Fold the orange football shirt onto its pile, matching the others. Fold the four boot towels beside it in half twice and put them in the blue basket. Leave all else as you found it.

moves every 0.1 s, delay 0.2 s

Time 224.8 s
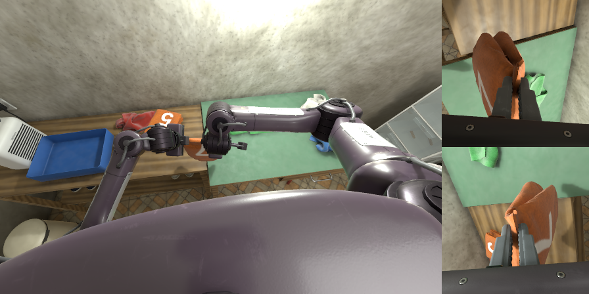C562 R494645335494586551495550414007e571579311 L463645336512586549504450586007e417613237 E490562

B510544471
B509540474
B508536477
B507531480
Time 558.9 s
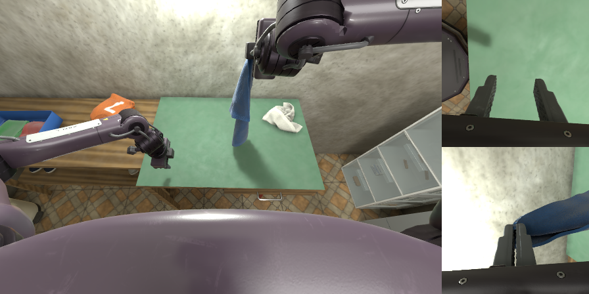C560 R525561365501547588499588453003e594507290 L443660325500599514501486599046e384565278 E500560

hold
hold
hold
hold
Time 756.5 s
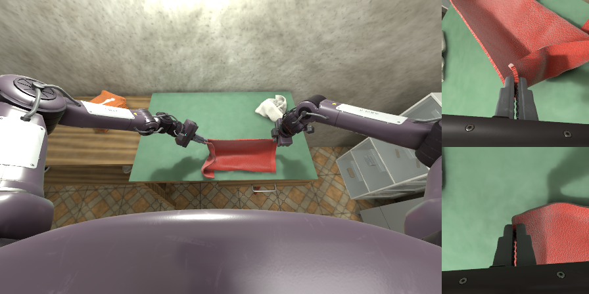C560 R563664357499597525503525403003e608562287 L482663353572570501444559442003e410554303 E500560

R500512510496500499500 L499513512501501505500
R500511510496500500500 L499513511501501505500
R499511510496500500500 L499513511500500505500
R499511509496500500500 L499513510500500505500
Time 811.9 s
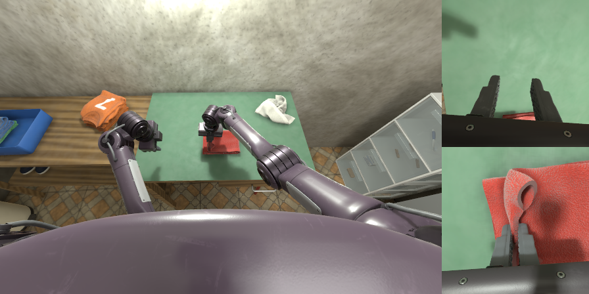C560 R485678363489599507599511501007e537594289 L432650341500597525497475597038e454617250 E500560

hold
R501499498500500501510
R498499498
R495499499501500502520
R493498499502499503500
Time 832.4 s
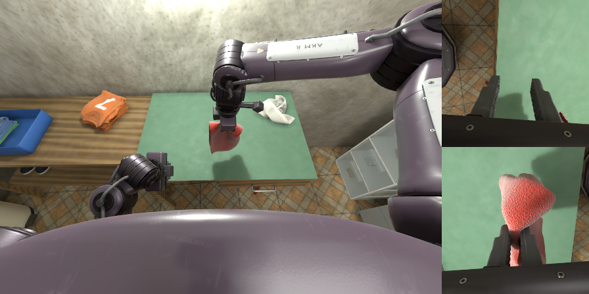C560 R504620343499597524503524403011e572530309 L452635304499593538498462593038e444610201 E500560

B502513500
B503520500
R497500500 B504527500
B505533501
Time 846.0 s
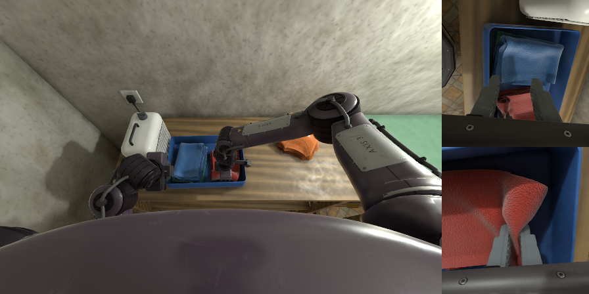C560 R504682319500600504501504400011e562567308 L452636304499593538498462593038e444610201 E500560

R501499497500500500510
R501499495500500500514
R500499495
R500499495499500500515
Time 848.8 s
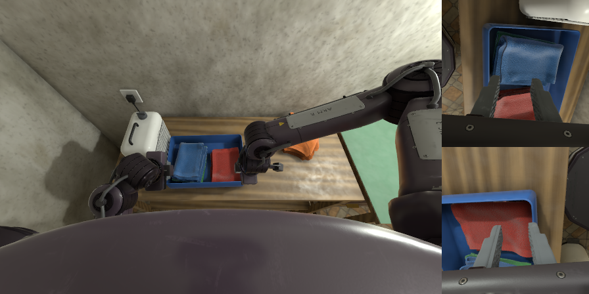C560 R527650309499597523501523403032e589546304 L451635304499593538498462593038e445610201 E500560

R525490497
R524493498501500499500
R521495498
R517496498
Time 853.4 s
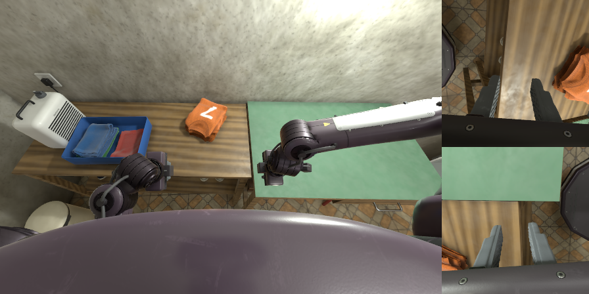C560 R541646308500597525502525403032e607542293 L452636305499593538498462593038e445610201 E500560

B500474500
B500470500
B500466501
B500462501
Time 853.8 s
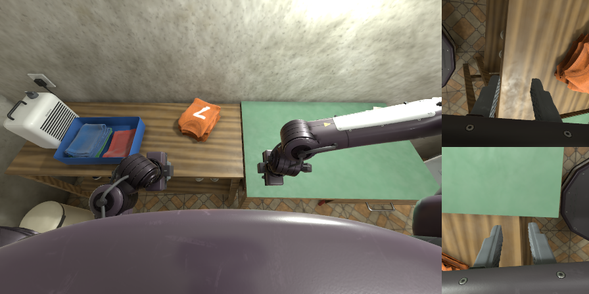C560 R541646308500597525502525403032e604542293 L452635305499593538498462593038e443610201 E500560

B500458500
B500455499
B500452500
B500448500
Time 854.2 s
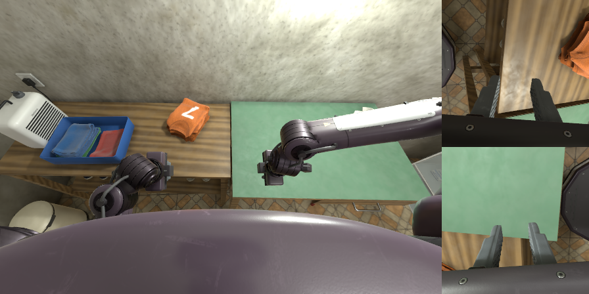C560 R541646308500597525502525403032e606542293 L452635305499593538498462593038e444610201 E500560

B501445500
B501443500
B500441500
B500439500
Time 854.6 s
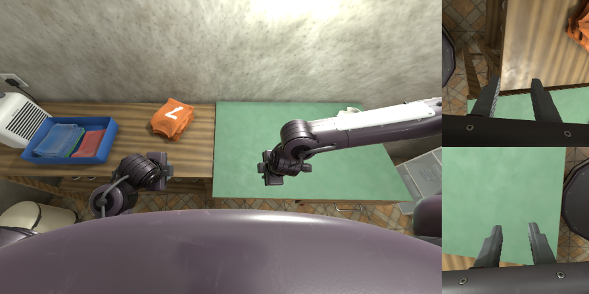C560 R541646308500597525502525403032e603542293 L452635305499593538498462593038e441610201 E500560

B500438500
B500436500
B500435500
B501434501
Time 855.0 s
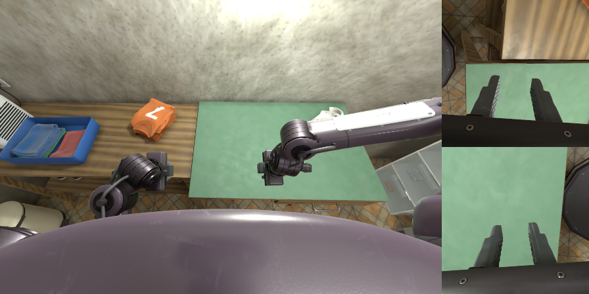C560 R541646308500597525502525403032e602542293 L452635305499593538498462593038e441610201 E500560

B501434501
B500434500
B500435500
B500435500
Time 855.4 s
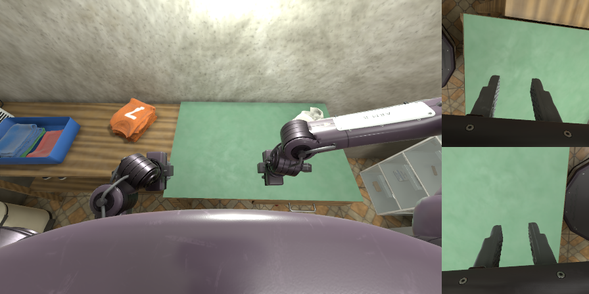C560 R541646308500597525501525403032e606541292 L451635304499593538498462593038e444610201 E500560

B500436500
B500437500
B500439500
B500441500
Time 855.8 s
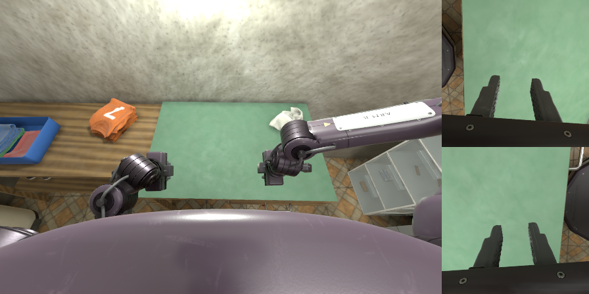C560 R541646308500597525501525403032e606542293 L451635305499593538498462593038e444610201 E500560

B500444500
B501446500
B501448500
B500451500
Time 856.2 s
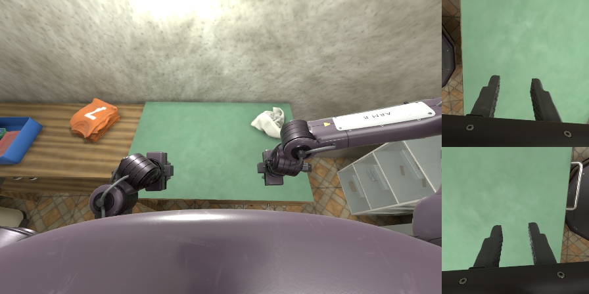C560 R541646308500597525501525403032e603542293 L451635305499593538498462593038e441610201 E500560

B500455500
B500459500
B500462500
B500466500
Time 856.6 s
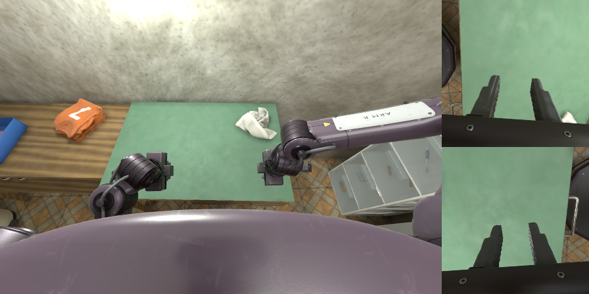C560 R540646308500597525501525403032e603542293 L451635305499593538498462593038e441610201 E500560

B500470500
B500474500
B500478501
B500483501
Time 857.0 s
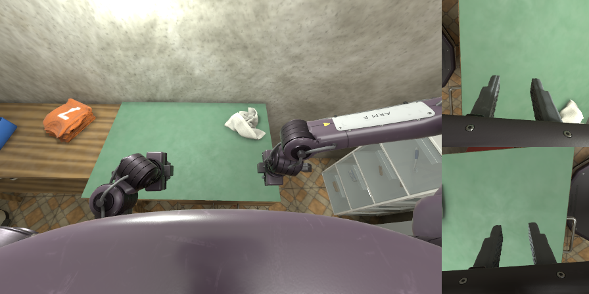C560 R540646308500597525502525403032e604542293 L451635305499593538498462593038e442610201 E500560

B500488500
B500492499
hold
hold
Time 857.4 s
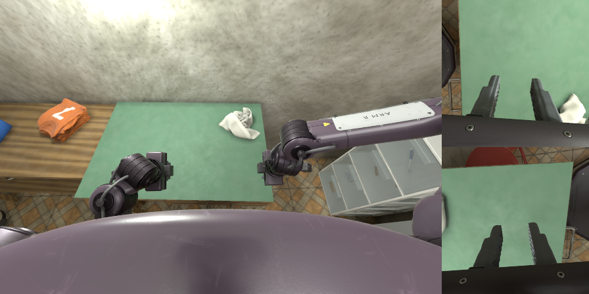C560 R540646308500597525501525403032e605542293 L451635305499593538498462593038e443610201 E500560

hold
R500499505500499500500
R502500511500497499500
R502501514500496499500
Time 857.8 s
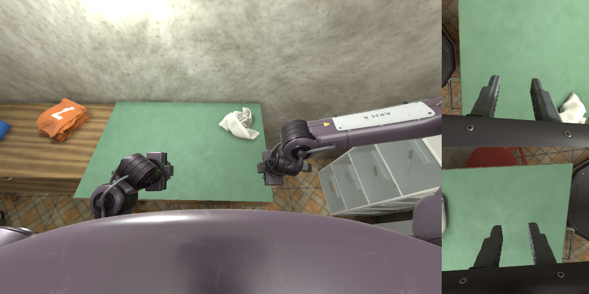C560 R541646310500597525503525403032e606541293 L452635305499593538498462593038e444610201 E500560

R502501516500495499500
R503501518500495499500
R502501519500495498500
R502502519500494498500
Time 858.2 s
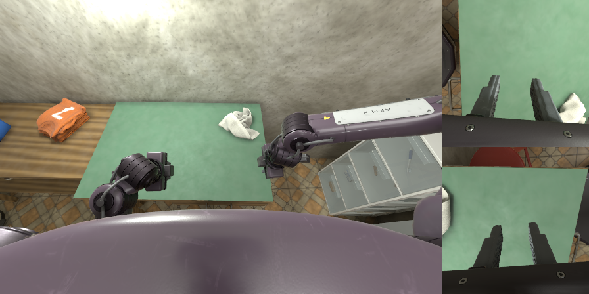C560 R542647317500597525510525404032e606541292 L451635305499593538498462593038e444610201 E500560

R502503520500494498500
R503504521500494499500e494497506
R503505523500493499500e494496505
R503505524500493498500e492500507
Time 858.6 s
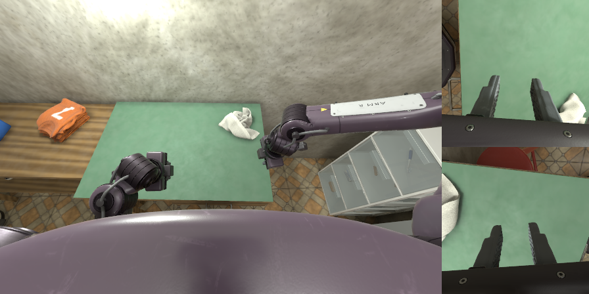C560 R543648327500597524520524405032e604540294 L451635305499593538498462593038e444610201 E500560

R502506523500493498500
R502506523500492498500
R503506524500492498500
R503507524499492498500e492508507
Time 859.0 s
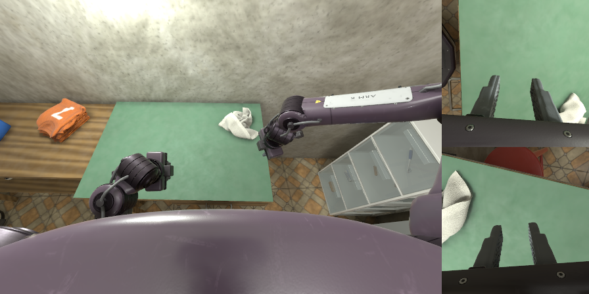C560 R544651338500597524532523408032e601540296 L451635304499593538498462593038e444610201 E500560

R502508523499492498500e493512507
R502508523500492498500
R502508523500492498500
R501508523500492498500
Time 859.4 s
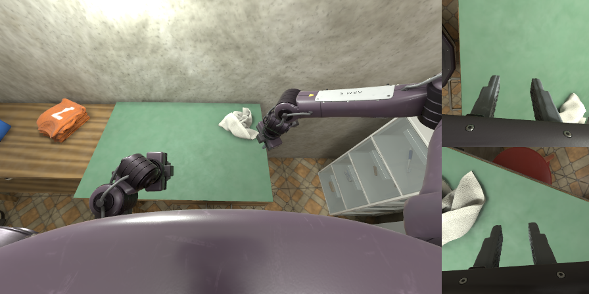C560 R546655347500597522542520412032e597544299 L451635304499593538498462593038e444610201 E500560

R501510522500492498500
R502511522500492497500e485511508
R502511521499492497500e485514507
R501512520499492498500e484514507
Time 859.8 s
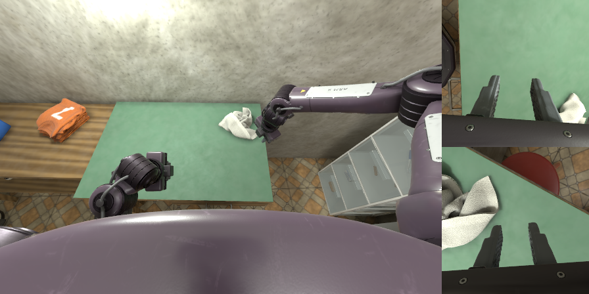C560 R547660359501598522555517418032e591547303 L451635304499593538498462593038e444610201 E500560

R501513519500492498500
R501513518500493498500
R501512517500493498500
R501512516499493498500
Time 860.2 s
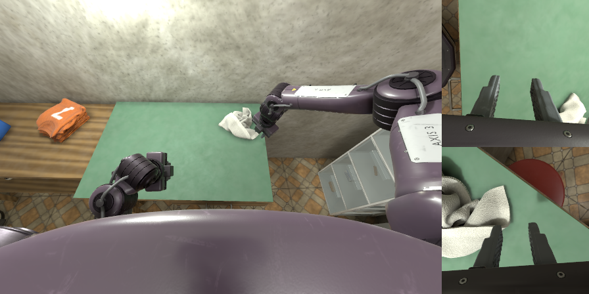C560 R547666367501598520564515424032e584553306 L451635304499593538498462593038e444610200 E500560

R500512514499493498500
R500511513500494498500
R501511512500495499500
R501509511500495499500
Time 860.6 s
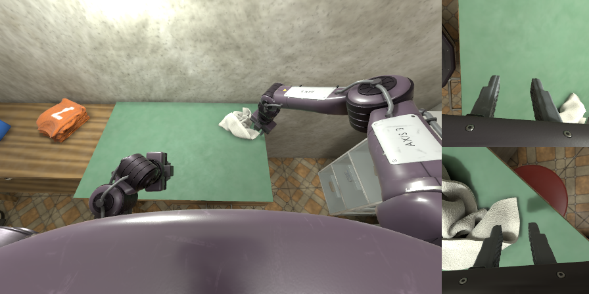C560 R548672375502598519572512432032e575558308 L451635304499593538498462593038e444610200 E500560

R500508508500496499500
R500504504500498499500
hold
hold
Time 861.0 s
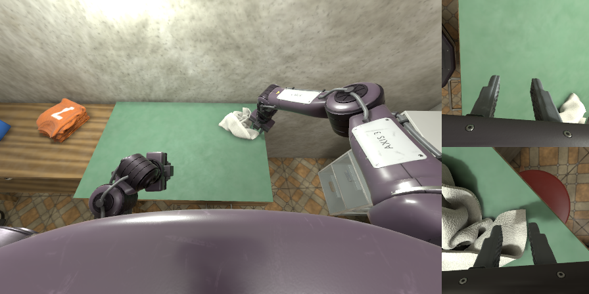C560 R548675378502598519576510436032e569562308 L451635304499593538498462593038e444610200 E500560

hold
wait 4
R501498499
hold
hold
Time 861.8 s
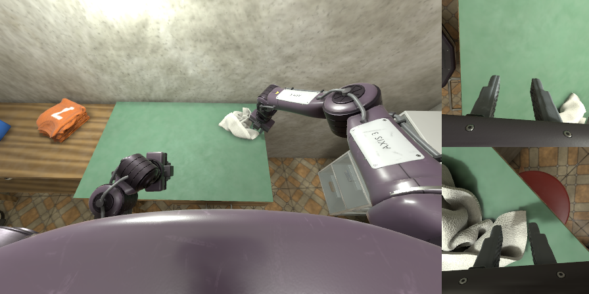C560 R548675378503598519576510436032e569562308 L451635304499593538498462593038e444610200 E500560

hold
R500502498
R500504499
R500506499499500500500
R500507499
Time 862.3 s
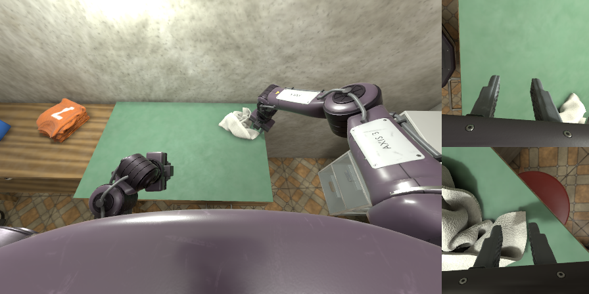C560 R548676378503598519576510435032e568563308 L451635304499593538498462593038e444610200 E500560

R500508499
R501508499
R500508499499500500500e488516496
R500507499e487517496
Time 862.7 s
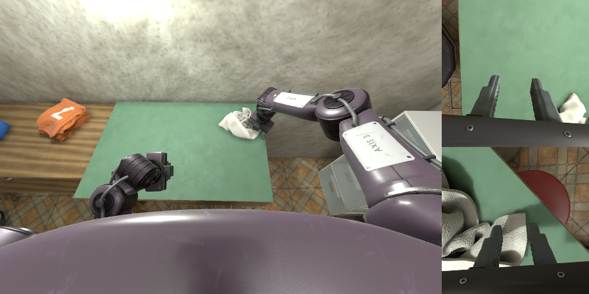C560 R548680378503598518576510435032e565566308 L452635304499593538498462593038e444610200 E500560

R501507498499500500500e487513496
R500505499
R500502499
hold
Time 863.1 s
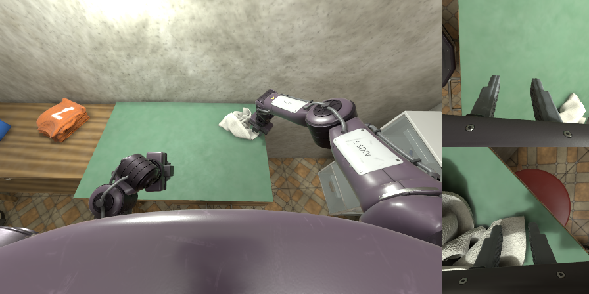C560 R548683378502599516576509435032e561572306 L451635304499593538498462593038e444610200 E500560

hold
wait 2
R500500499
R500501499
R500501498
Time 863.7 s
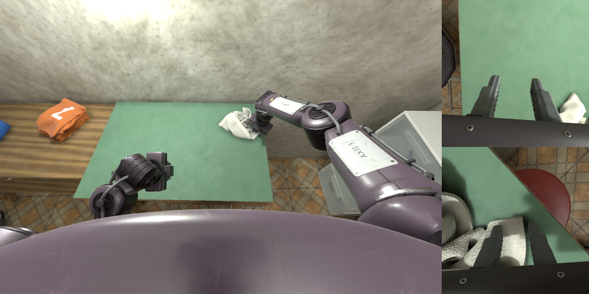C560 R548683379502599516576509435032e560572306 L451635304499593538498462593038e444610200 E500560

R501501498
R500502499
R500502499500500500494
R499502499
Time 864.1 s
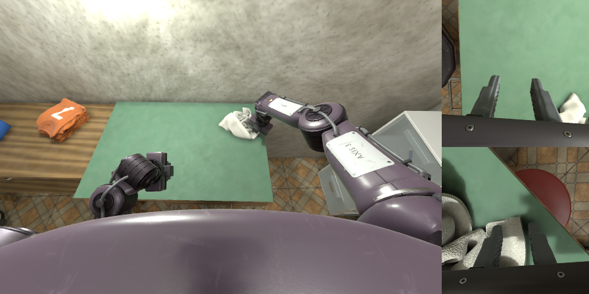C560 R548685379502599516576509435032e558574306 L452635304499593538498462593038e444610200 E500560

R499502500500500500489
R498502501
R499502500501500500492
R498502499501499500500
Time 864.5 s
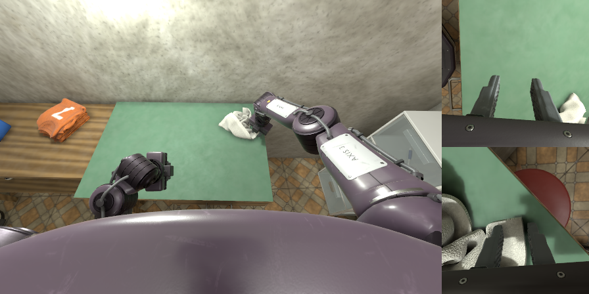C560 R548685380502599516576508435021e554576305 L452635305499593538498462593038e444610201 E500560

R500501498500500500496
R499502499500500500500
R499502498500500499496
R499501498
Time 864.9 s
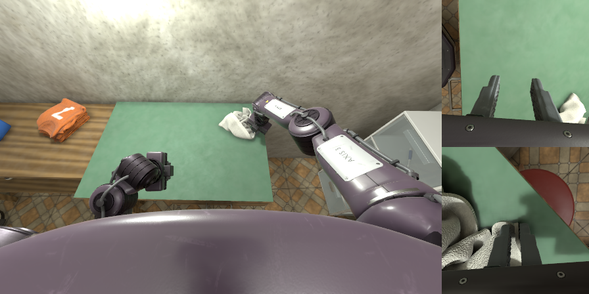C560 R547685381502599516576509435010e553576305 L452635305499593538498462593038e444610201 E500560

R500502498
R499502498
R499502499
R499501498
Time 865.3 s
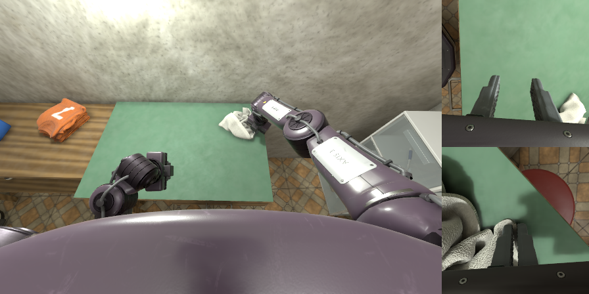C560 R547685381502599516576509435005e550578304 L452635305499593538498462593038e444610201 E500560

hold
hold
hold
hold
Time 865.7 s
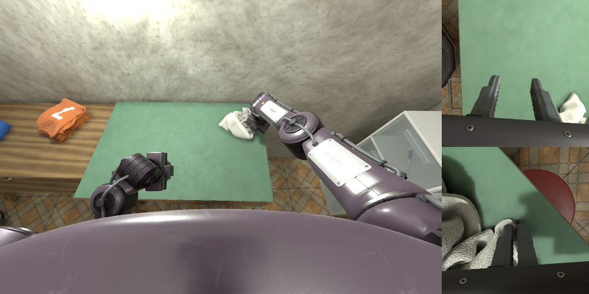C560 R546685381503599516576509435005e549578304 L452635305499593538498462593038e444610201 E500560

R500499498
R500498498
R500498497
R500497497e502499501
R500495497
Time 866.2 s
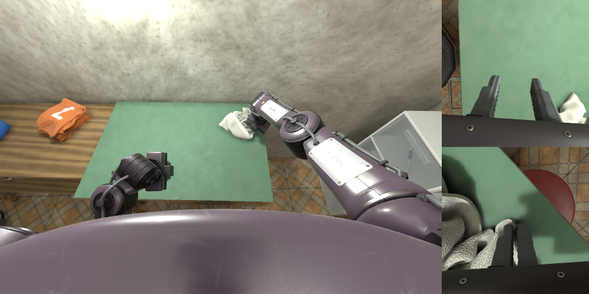C560 R546684381503599516576508435005e551577304 L452635304499593538498462593038e444610201 E500560

R500494497
R501493498
R501494496500500500495
R500492495500501501500
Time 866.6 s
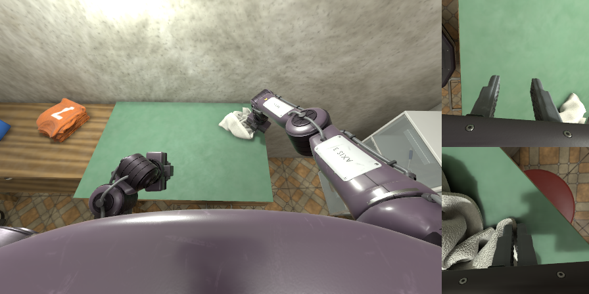C560 R546682381503599516576509435004e553575305 L452635304499593538498462593038e444610200 E500560

R498488495501501501500
R496485495502502501500
R496485495502502501500
R496485495502502501500
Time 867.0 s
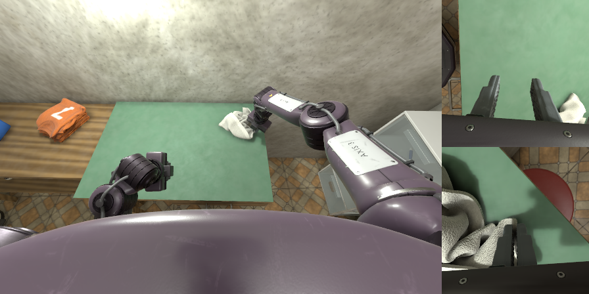C560 R546679380502598517575510435003e564569307 L451635304499593538498462593038e444610200 E500560

R495484494502503501500
R495483494503503502500
R495482495503503502500
R495482495503503502500
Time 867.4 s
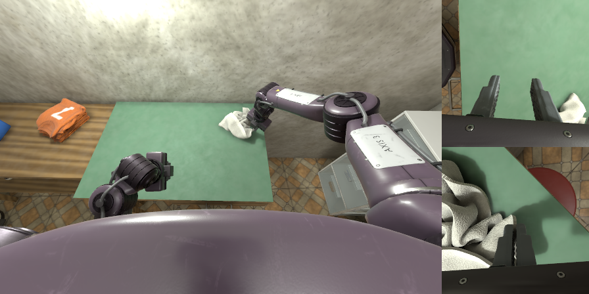C560 R543672378501598521572513432003e573564307 L451635304499593538498462593038e444610200 E500560

R494481494503503502500
R494481494503504501500
R494480494503504501500
R494479495504504501500
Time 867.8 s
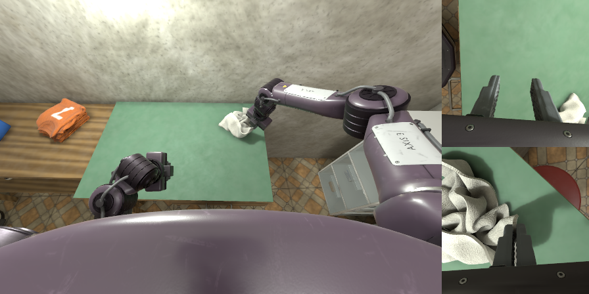C560 R541664376500597525569519430003e580559306 L451635304499593538498462593038e444610200 E500560

R494479494505505502500
R493478494505505502500
R493477494505505502500
R492477494505505502500
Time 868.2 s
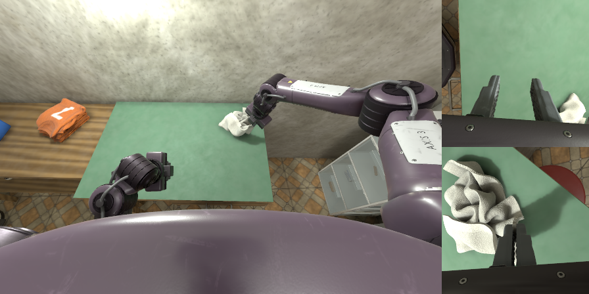C560 R538654374500595533563525426003e586555304 L451635304499593538498462593038e444610200 E500560

R492477495505506502500
R492477494505506502500
R491476494506506503500
R492475494506506503500
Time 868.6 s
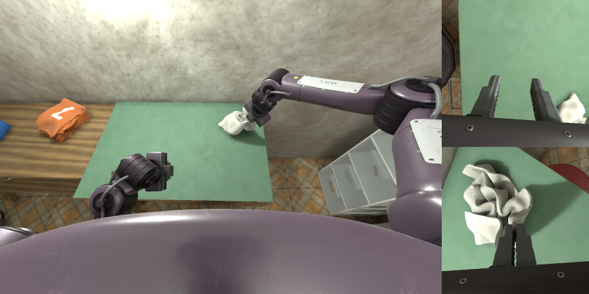C560 R535644372500592540555533424003e590552303 L451635304499593538498462593038e444610200 E500560

R492475494506506503500
R492475494507506503500
R492475494507506503500
R492474494506505503500
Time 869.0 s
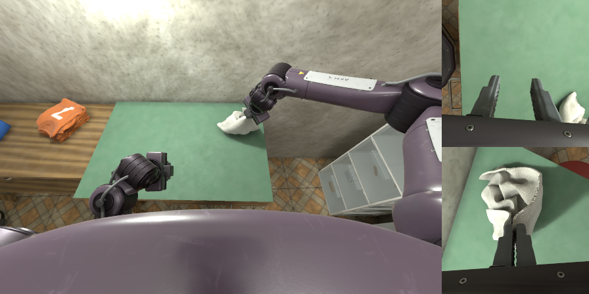C560 R531633369500588548547543423003e594550301 L451635304499593538498462593038e444610201 E500560

R493474494506505503500
R493474494506506503500
R493474493506506504500
R493473493506505504500
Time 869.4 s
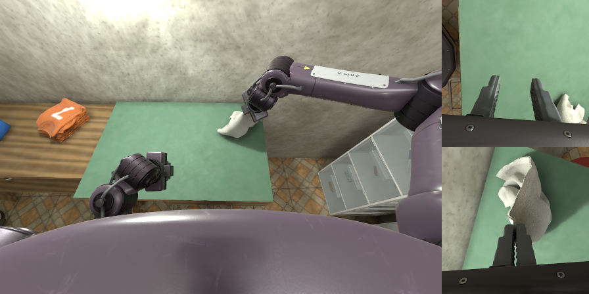C560 R528623367500583555539551423003e595547301 L451635304499593538498462593038e444610201 E500560

R495474493506505504500
R495474493506505504500e500489500
R494474493506505504500e498488501
R494474492506505504500
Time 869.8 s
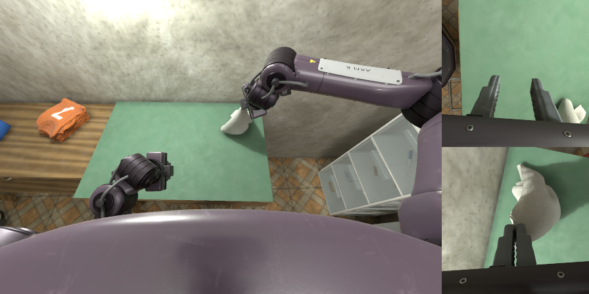C560 R526611365500577564529561426003e596544300 L451635304499593538498462593038e444610201 E500560

R494474492506504504500e497488503
R494474493506504504500e495481502
R495475493506504504500e494476501
R496475492505504504500e494476500
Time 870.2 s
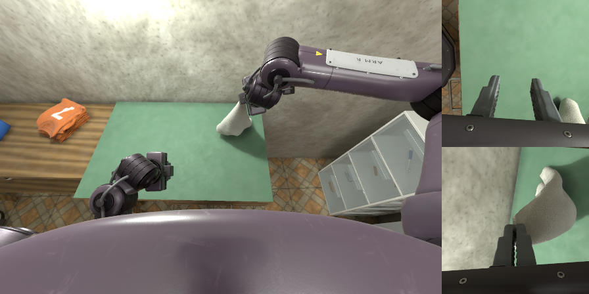C560 R523599362500571570520569430003e595537300 L451635304499593538498462593038e444610201 E500560

R496474492505504503500e494475499
R496475493505503503500e493474498
R496476493505503503500e492474497
R497476493505503503500e493475495
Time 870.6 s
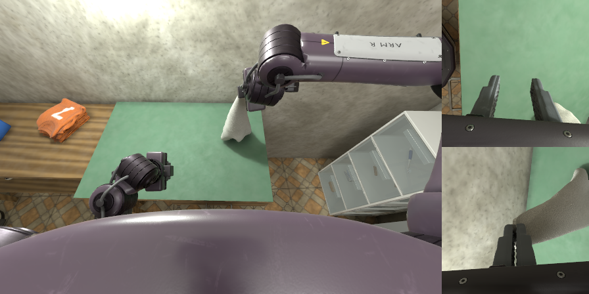C560 R521589359500566576513575435003e592526300 L451636304499593538498462593038e444610201 E500560

R497477493504502503500e493474493
R497477494504502502500e494475493
R497477494504502502500e493476492
R497478494504502502500e493476491
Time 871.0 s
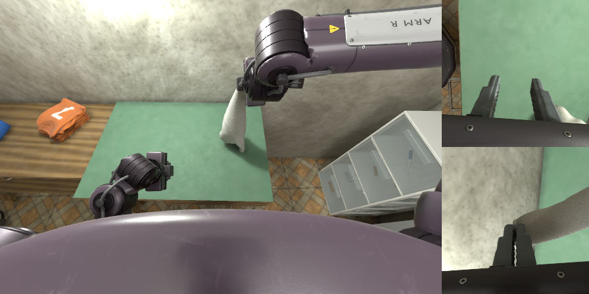C560 R520579356500561580507579440003e589514297 L451635304499593538498462593038e444610201 E500560

R498479494504501502500e494476489
R498479494503501502500e495477488
R498480494503501502500e494478487
R498481495503501501500e494479486
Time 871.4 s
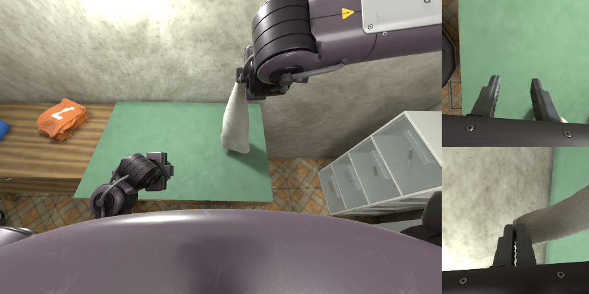C560 R519570354500556583504583444003e587504292 L452636304499593538498462593038e444610201 E500560

R499481495503501501500e494480485
R499482495503501501500e494481485
R499483495502501501500e495482485
R499484496502501501500e496485486
